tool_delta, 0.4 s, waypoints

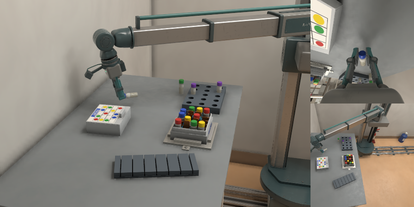R -137 578 1355, 22 97 8, -35 1 94, 19. Base. Camera 635, 0 41 91, 100 0 0

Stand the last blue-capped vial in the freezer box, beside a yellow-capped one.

R431403449502550497494 B500500500
